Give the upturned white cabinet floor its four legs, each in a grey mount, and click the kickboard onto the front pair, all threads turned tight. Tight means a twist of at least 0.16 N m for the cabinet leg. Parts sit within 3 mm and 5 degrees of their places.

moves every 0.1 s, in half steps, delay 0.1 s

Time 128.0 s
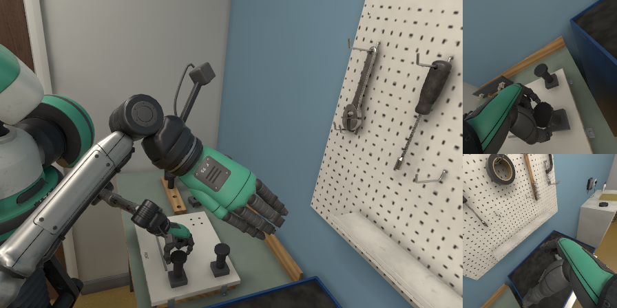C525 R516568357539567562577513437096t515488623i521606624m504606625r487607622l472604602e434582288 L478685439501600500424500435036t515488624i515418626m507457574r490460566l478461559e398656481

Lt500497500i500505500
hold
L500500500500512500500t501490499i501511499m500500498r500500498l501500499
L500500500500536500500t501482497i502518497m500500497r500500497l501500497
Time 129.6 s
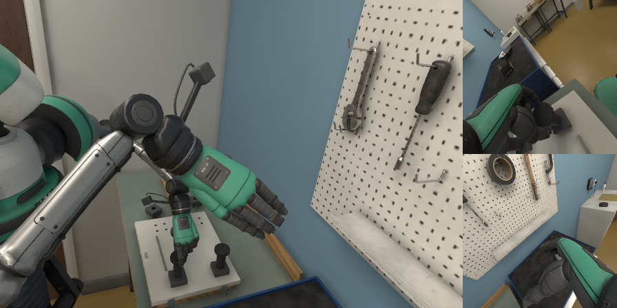C525 R516568357540567562577513437096t515488623i521606624m504606625r487607622l472604602e434582288 L478685439500600502470498595031t515485624i515423626m507456563r490459557l478459552e410619515

L497498498498602499500m500499499r500498499
L497500498498606499500
L497500498499606502500
L497500498499606502500
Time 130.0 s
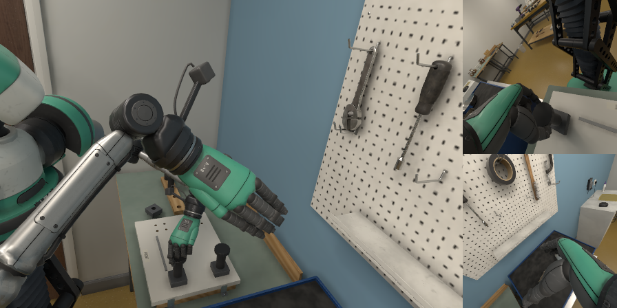C525 R516568357540567562577513437096t515488623i521606624m504606625r487607622l472604602e434582288 L477686439501600500544499590032t515485624i515423626m507455562r490457556l478458551e421627506

L496500499500606500500
L496500499500606500500e565494446
L496498499502606501500e567468457
L494500501502594501500e561452470
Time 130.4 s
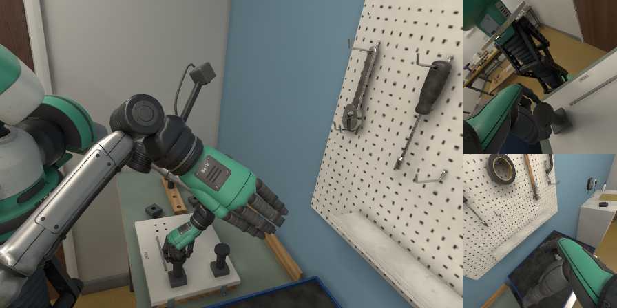C525 R516568357539567562577513437096t515488623i521606624m504606625r487607622l472604602e434582288 L477686439501600499595499533032t515486624i515423626m507455562r490457556l478458551e435629494

L496500502502576501500t501480497i502519496e549450479
L500500503502546501500t500491499i500508499e532464486
L503498502t500501500i500499500
L504498501502484501500i500499500e508484503
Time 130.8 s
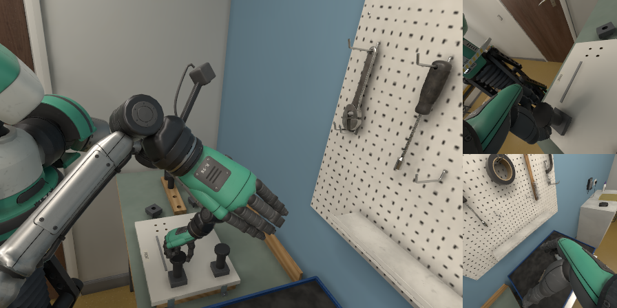C525 R516568357539567562577513437096t515488623i521606624m504606625r487607622l472604602e434582288 L477686439501600500599499486033t515486624i515422626m507455562r490457556l478458551e445619490

L503498500502456501500t500501500i500499500
L502496501499430502500t500502500i500498500
L500496500499410502500t500504500i500496500
L500498500500398500500t500508500i500491500m500501505r500502503l500501501
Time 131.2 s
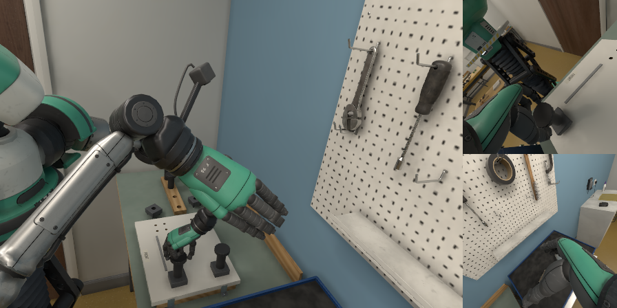C525 R516568357539567562577513437096t515488623i521606624m504606625r487607622l472604602e434582288 L477685439500600500597500525036t515489624i515420626m507455562r490457556l478458551e444618493

L498498499500394500500t500507500i500491500m500502507r500503504l501502505
L498498499499394502500m500501508r500502506l500501504
L500496497497396500500m500500506l500501502
L501496498498396499500m500500505l500500502
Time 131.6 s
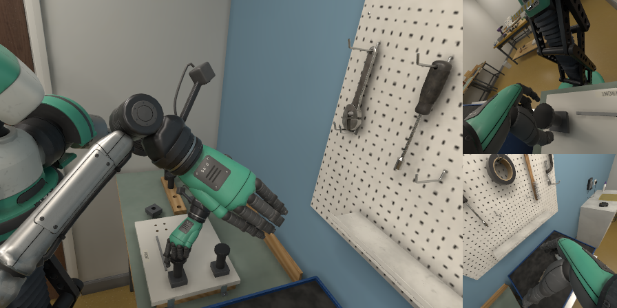C525 R516568357539567563577513437096t515488623i521606624m504606625r487607622l472604602e434582288 L477685439499600501551500586047t515496624i515410626m507457570r490460561l478460555e432617505

L501498498500396500500r500500502
L501498498500402500500r500500502
L501498498500414500500r500500502l500500502
L500498500498422499500r500500502
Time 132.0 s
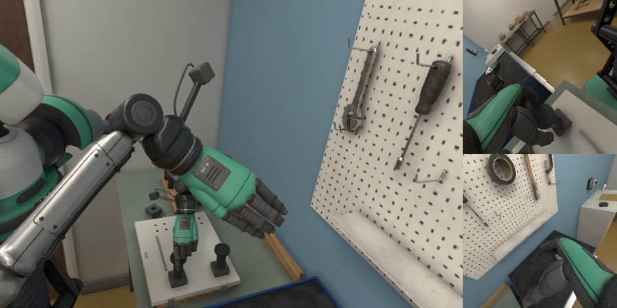C525 R516568357539567563577513437096t515488623i521606624m504606625r487607622l472604602e434582288 L477685439499600501480499598048t515497624i515410626m507457574r490460564l478460557e419611515

L500498500500424497500
L500498500500426500500r500500501l501500501
L500500500499426502500e479516502
L500500503500420500500e476538495
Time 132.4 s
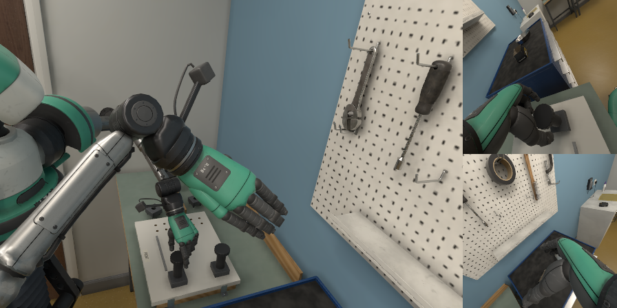C525 R516568357539567562577513437096t515488623i521606624m504606625r487607622l472604602e434582288 L477685438499600501431499572048t515497624i515410626m507457574r490460566l478460559e413607518

L499500504501412498500l500501501
L500500503501404498500
L499502502500398500500t500498500i500501500
L499502502502396501500t500495500i500504500
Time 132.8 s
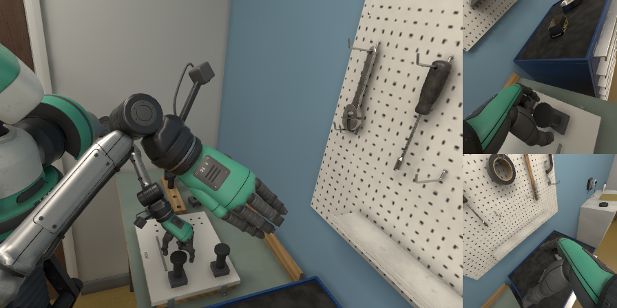C525 R516568357540567562577513437096t515488623i521606624m504606625r487607622l472604602e434582288 L477685439500600499401500513048t515497624i515410626m507457574r490460566l479461560e410617516

L500504500502396501500t500495500
L500504500503408502500t500495500i500504500
L500502500503426502500t500496500i500504500
L500500500503456502500t500496500i500504500
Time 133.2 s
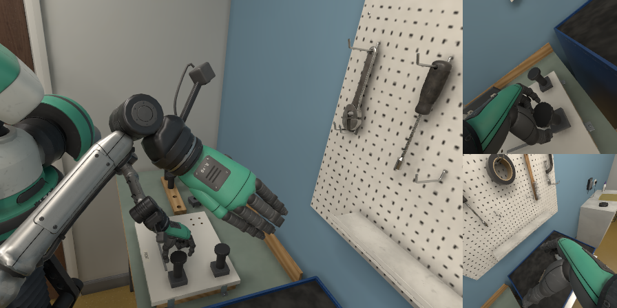C525 R516568357539567562577513437096t515488623i521606624m504606625r487607622l472604602e434582288 L478685439500600499416500445040t515491624i515415626m507457574r490460566l478461560e413637502

L497500500502484501500t500496500i500504500
Li500505500
Lt500497500i500505500
L500500500502500501500t500497500i500505500
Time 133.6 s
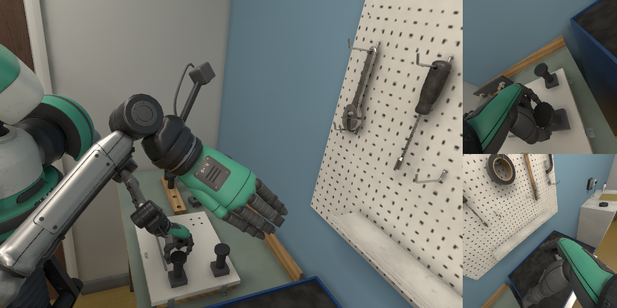C525 R516568357539567562577513437096t515488623i521606624m504606625r487607622l472604602e434582288 L477685439500600500424500435033t515487624i515420626m507457574r490460566l478461560e415641497

Lt500496500i500505500l500500499
L501500498500514500500t501488499i501512498m500500497r500500497l501499498
L501500498500546500500t501480497i502519496l501500497
L502500501500578500500t501480497i502519496m500500497r500500497l501499497
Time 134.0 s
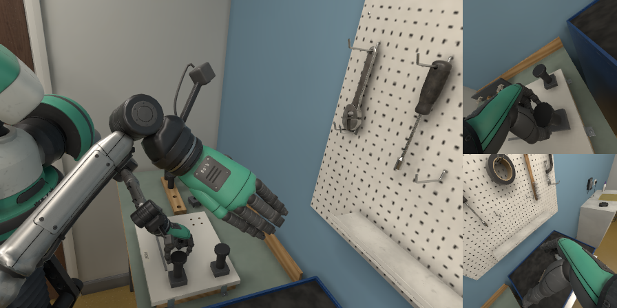C525 R516568357539567563577513437096t515488623i521606624m504606625r487607622l472604602e434582288 L478685439500600500419500441031t515486624i515423625m507457572r490460564l479461558e415641497

L503498500498598499500t501478496i502520496m500500497r500500497
L504498498498608499500m500500497r500500497l501500498
L502498497498612499500m500500497r500500497l500500498
L501496496498606499500m500500497r500500497l500500498
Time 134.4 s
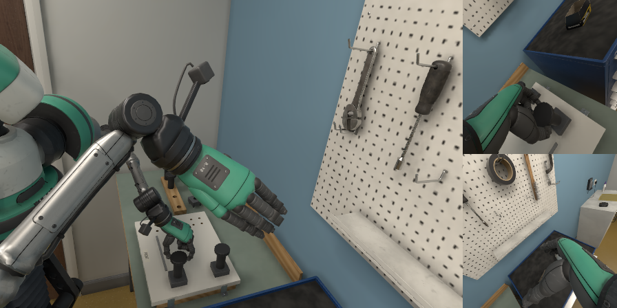C525 R516568357540567562577513437096t515488623i521606624m504606625r487607622l472604602e434582288 L478685439499600501401499511030t515485624i515423625m507457569r490460561l479460555e410625512

L501496496498592499500e509430526
L501496496497582498500m500500497r500499498l500499498
L501498498496576499500e519466504
L501498498497574500500
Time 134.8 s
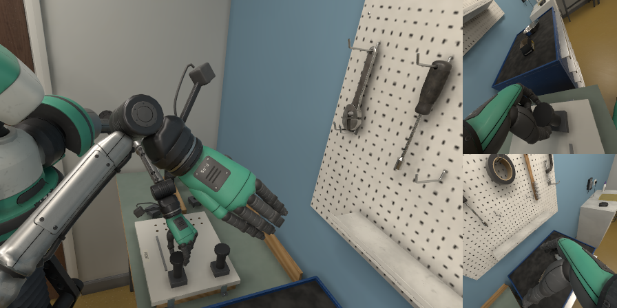C525 R516568357539567562577513437096t515488623i521606624m504606625r487607622l472604602e434582288 L477685438500600501430499571031t515486624i515423625m507456565r490459558l479460553e411610518

L503498500498572499500m500499498r500499499l500499499
L500498497498576499500
L498498496497588498500
L498498496496598499500m500499500r499499499l500500499
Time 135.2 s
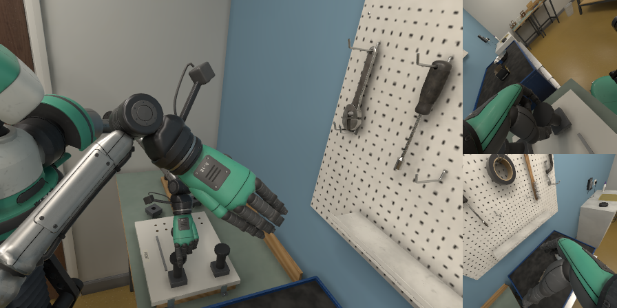C525 R516568357540567562577513437096t515488623i521606624m504606625r487607622l472604602e434582288 L477686439500600502479498598031t515485624i515423625m507456563r490458557l478458552e416610516

L497498498497606500500
L497498498499610502500
L497498498499612502500e573526439
L496500499500612500500
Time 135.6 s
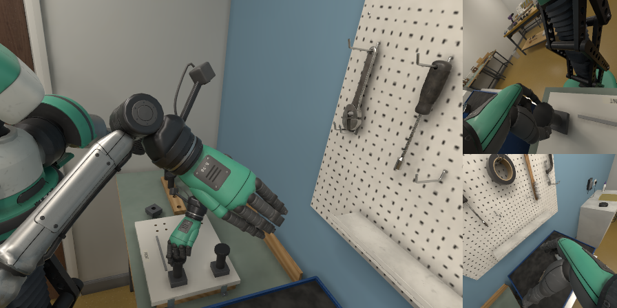C525 R516568357540567562577513437096t515488623i521606624m504606625r487607622l472604602e434582288 L477686439501600500554499584031t515486624i515423625m507455563r490458556l478458551e428618507

L496500499500612500500
L494500501502610501500
L494500501502602501500
L496502502502584501500t500485498i502514498e539488462
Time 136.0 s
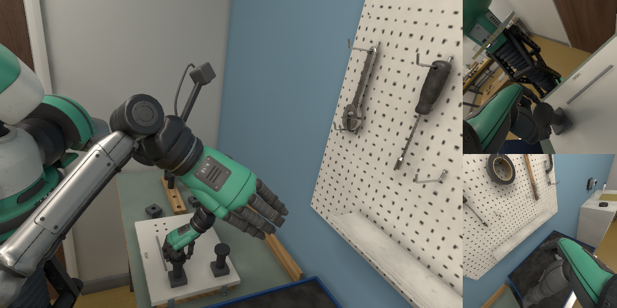C525 R516568357540567562577513437096t515488623i521606624m504606625r487607622l472604602e434582288 L477686439501600499598499518031t515486624i515423625m507455563r490458556l478458551e441621495

L500500503503548502500t500496500i501504500
L503500502503508502500t500501500i500499500
L503498502500464503500t500501500i499499500
L502498501499428502500t500501500i499498500
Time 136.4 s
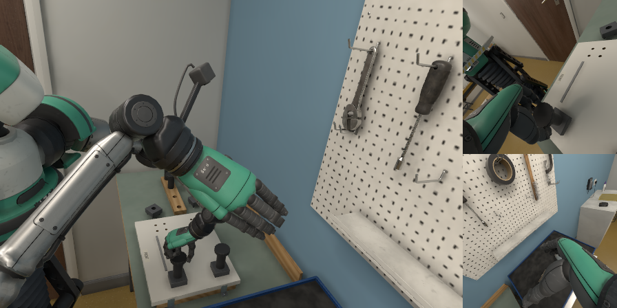C525 R516568357539567562577513437096t515488623i521606624m504606625r487607622l472604602e434582288 L477686439500600500600500494034t515488624i515422625m507455563r490458556l478458551e446619489

L500498500500404500500t501502500i500498500
L498496499500394500500t500506500i500493500m500501502r500501502l500501501e448492559
L498496499500390500500t500510500i500489500m500501505r500500504l500501504
L500496497499388502500t500507500m500500506r500501503l500501503
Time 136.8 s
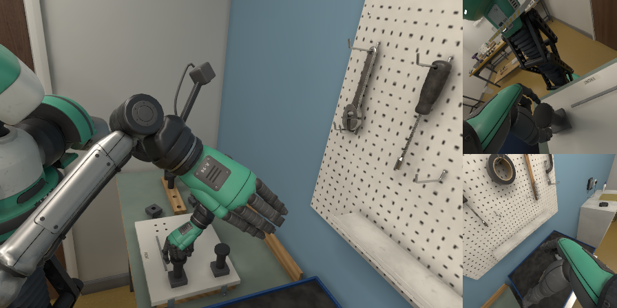C525 R516568357539567563577513437096t515488623i521606624m504606625r487607622l472604602e434582288 L477686439500600501579499561041t515492624i515416626m507455564r490458557l478459552e438619499

L500496497499388502500m500500506r500501506l501501505
L501496498500390500500m500500505l501500503
L501498498500394500500m500501504r500501505l500499503e438456549
L503498500498398499500m500501503r500500502l500500502
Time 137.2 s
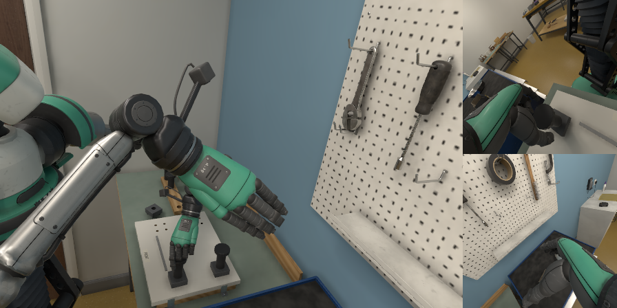C525 R516568357539567563577513437096t515488623i521606624m504606625r487607622l472604602e434582288 L477686439499600501508499600049t515497624i514409625m507456572r490460564l478460557e423614511

L503498500498408499500r500500502
L500498500500420500500
L500498500500426500500e473496510
L500500500500426500500l501501501e474514506
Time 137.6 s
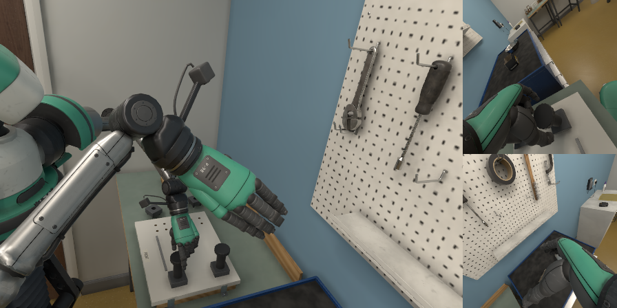C525 R516568357539567562577513437096t515488623i521606624m504606625r487607622l472604602e434582288 L478685439499600501446499584049t515497624i514409625m507457574r490460566l478460559e415607517

L500500500500426500500e474534499
L500500500501422498500e477550491
L498500503501408498500
L499500504501394498500t500497500i501502500
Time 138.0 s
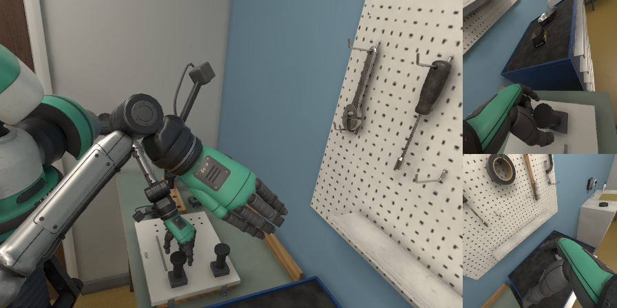C525 R516568357539567562577513437096t515488623i521606624m504606625r487607622l472604602e434582288 L477685439499600500409499541049t515497624i514409625m507457574r490460566l479461559e409614517

L499502502500388500500t500495500i501504500
L497504500502390501500t500495500i500504500
L499504502503398502500t500495500i500505500
L497504500503414502500t500496500i500505500
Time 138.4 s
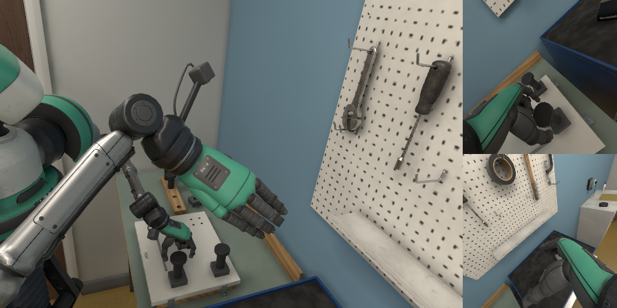C525 R516568357539567562577513437096t515488623i521606624m504606625r487607622l472604602e434582288 L478685439500600499408500462042t515493624i515413625m507457574r490460566l479461559e410633506

L497502498503448502500t500496500i500505500
Lt500496500i500505500
Lt500496500i500505500
Lt500497500i500505500
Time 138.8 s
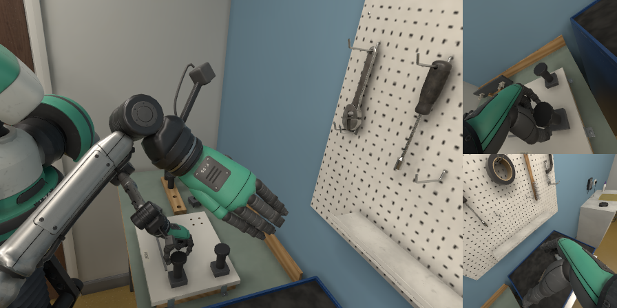C525 R516568357539567562577513437096t515488623i521606624m504606625r487607622l472604602e434582288 L477686439500600500424500435034t515488624i515420625m507457574r490460566l479461559e413644495

L500500500500500500500t500497500i500500499
L500500500500508500500t500496500i500505500r500500499
L501500498500538500500t501488499i501513499m500500497r500500497l500499498
L503498500500570500500t501481497i502520497l501500497
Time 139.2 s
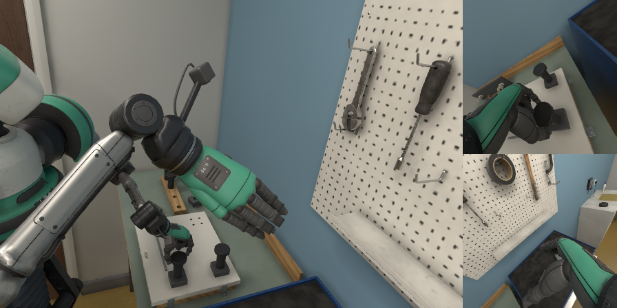C525 R516568357539567562577513437096t515488623i521606624m504606625r487607622l472604602e434582288 L478686439500600500421500439032t515486624i515421625m507457574r490460566l479461559e413643495

L503498500500592500500t501480497i502520496m500500497r500500497l501500497e484414582
L503498500498606499500t501478496i503521495m500500497r500500497l501500498
L502498497497610500500m500500497r500500497l500500498
L501496496497608500500m500500497r500500497l500500498
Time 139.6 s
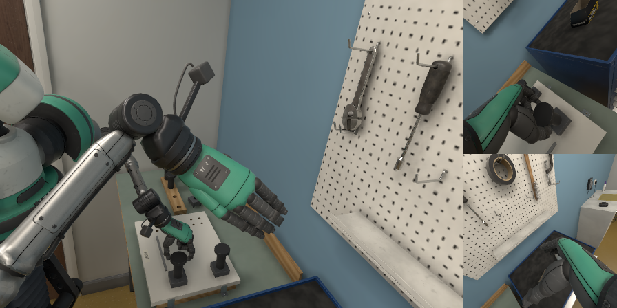C525 R516568357540567562577513437096t515488623i521606624m504606625r487607622l472604602e434582288 L478686439499600501400499506030t515486624i515423625m507457569r490460562l479461556e410627510

L501496496498598499500i502521496m500500497r500500497l500500498e508424530
L501496496497586498500e519436518
L501498498497578498500m500500497r500499497l500499498
L501498498498574499500
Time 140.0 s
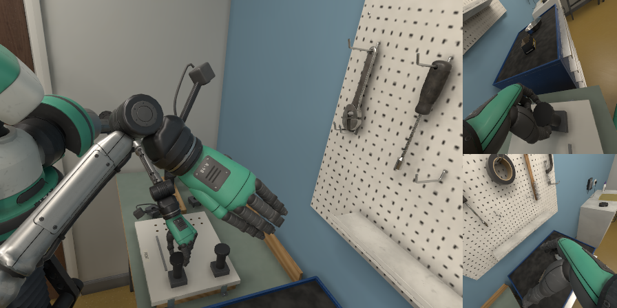C525 R516568357540567562577513437096t515488623i521606624m504606625r487607622l472604602e434582288 L477686438500600501427499569030t515485624i515423625m507457566r490460559l479460553e411611517

L501498498497572500500
L500498497497574500500m500499498r500499499l500499499
L498498496497584500500e535516481
L498496496498594499500
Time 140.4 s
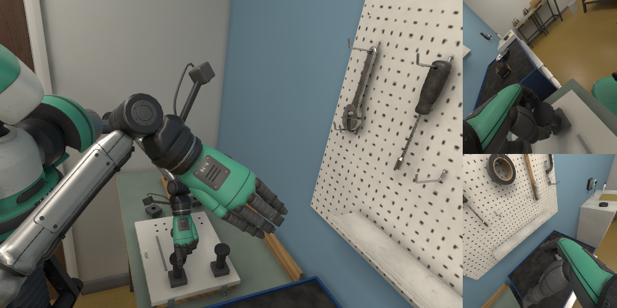C525 R516568357540567562577513437096t515488623i521606624m504606625r487607622l472604602e434582288 L477686439500600502474498597031t515485624i515423625m507456563r490459557l478459552e415611516

L497498498497604498500m500499500r499498499l500499499
L497500498497610500500
L497500498499612502500
L496500499500612500500
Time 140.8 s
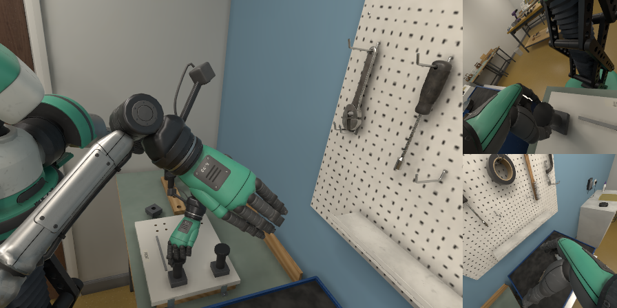C525 R516568357540567562577513437096t515488623i521606624m504606625r487607622l472604602e434582288 L477686439501600500550499587031t515486624i515423625m507455563r490457556l478458551e427617508

L494500501500612500500e570504439
L494500501502610501500
L496502502502600501500
L496502502502586501500t501482497i501516497
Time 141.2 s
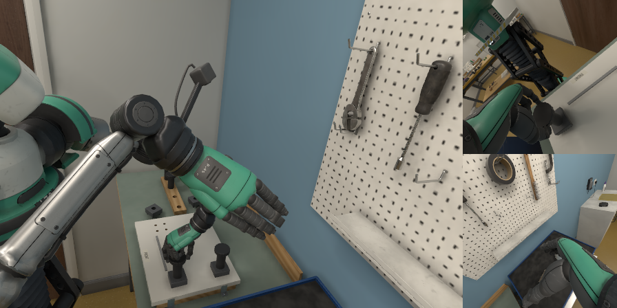C525 R516568357539567562577513437096t515488623i521606624m504606625r487607622l472604602e434582288 L477687439501600499597499523031t515486624i515423625m507455563r489457556l478458551e440620495

L499500504502554501500t500493499i500506499
L503500502503516502500t500501500i500499500
L503498502503472502500t500501500e498494506
L502498501502436501500t500501500i501498500
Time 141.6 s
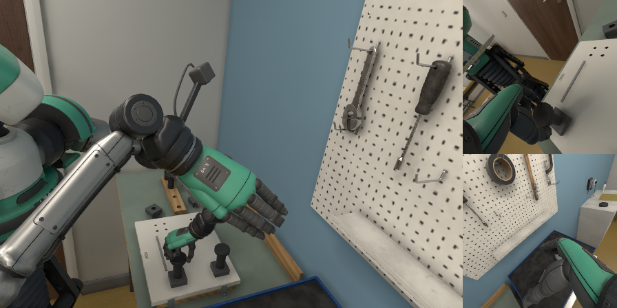C525 R516568357539567562577513437096t515488623i521606624m504606625r487607622l472604602e434582288 L477687439500600500600500495034t515488624i515422625m507455563r489457556l478458551e445620489

L500498500500412500500t500502500i500498500
L498498499500398500500t500505500i500494500m500500501r500501501l500500501
L500496500500390500500t501510500i500490500m500501505r500502504l501502503
L500496500500388500500t501507500i500491500m500500506r500501503l501503504
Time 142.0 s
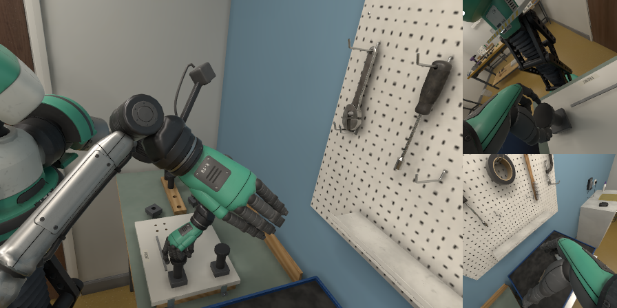C525 R516568357539567562577513437096t515488623i521606624m504606625r487607622l472604602e434582288 L477686439500600501581499559040t515491624i515417626m507455564r490458556l478458551e438620498

L498496499500388500500t500504500m500500506r500501506l501503504e429470565
L500496497500390500500m500500505l501501505
L501498498498394499500m500501505r500500504
L501500498498400499500t500499500r500500502l500499503
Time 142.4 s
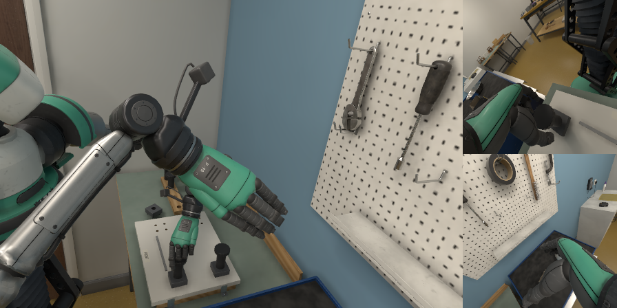C525 R516568357539567563577513437096t515488623i521606624m504606625r487607622l472604602e434582288 L477686439500600502511498599049t515497624i515410626m507456571r490459563l479461557e424614511

L501498498498410499500r500500502l500500502
L500498500498420499500
L500498500500428500500
L500498500500428500500r500501501e477508505
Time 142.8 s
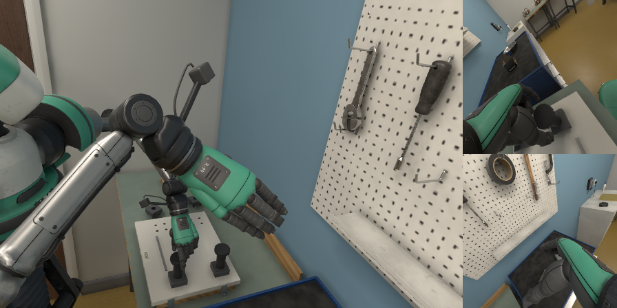C525 R516568357539567562577513437096t515488623i521606624m504606625r487607622l472604602e434582288 L477686439500600501448499586048t515497624i515410626m507456574r490459565l478461560e414608517

L500500500500424500500e473530500
L502502501500420500500e476548493
L500500503500410500500
L498502503500398500500t500499500i500501500e491582467
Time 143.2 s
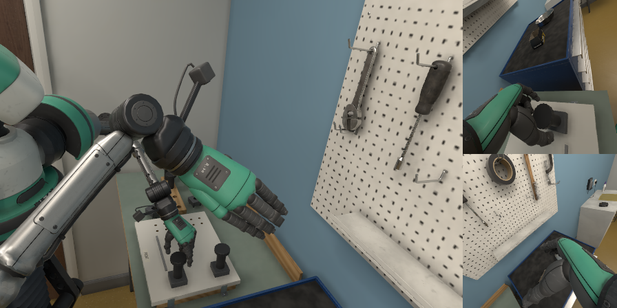C525 R516568357539567562577513437096t515488623i521606624m504606625r487607622l472604602e434582288 L478686438499600500410499544048t515497624i515410626m507456574r490460566l478461560e409613517

L498502503503390500500t500495500i500504500
L498504503503388500500
L499502502502396501500t500495500i500504500
L497504500503410502500t500496500i500505500
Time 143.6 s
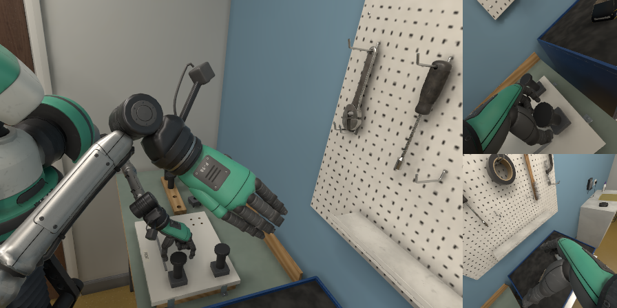C525 R516568357539567562577513437096t515488623i521606624m504606625r487607622l472604602e434582288 L478686439501600499406500466042t515492624i515414626m507456574r490460566l478461560e409633507

L498504499503440502500t500496500
L498502499502474501500t500496500i500505500
Lt500496500i500505500
Lt500497500i500505500
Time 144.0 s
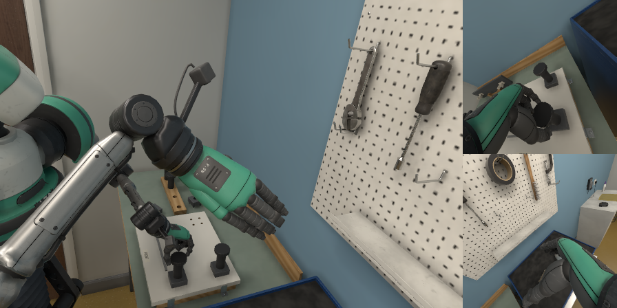C525 R516568357539567562577513437096t515488623i521606624m504606625r487607622l472604602e434582288 L478686439501600500425500434035t515488624i515419626m507456574r490460566l478461560e411645494

Lt500496500i499500500
Lt500495500i500505500
L500500500502514501500t500488499i501513498m500500497r500500497l501500498
L501500498500554500500t501481497i502521496e492452553
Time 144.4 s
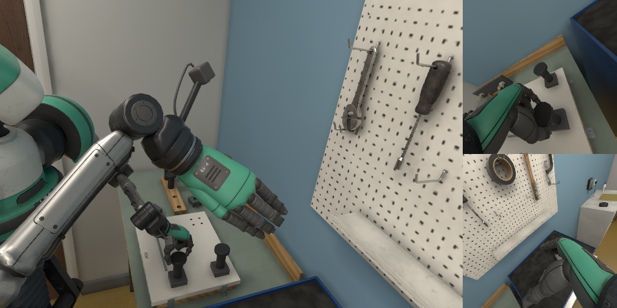C525 R516568357539567562577513437096t515488623i521606624m504606625r487607622l472604602e434582288 L477686439501600500424500436032t515486624i515421626m507456574r490460566l478461560e412645494

L501498498500592500500t501481497m500500497r500500497l501499497
L503498500500606500500t501479496i502521496m500500497r500500497
L501498498498610499500m500500497r500500497l501500497
L502496497497610500500i503521496m500500497r500500497l500500498
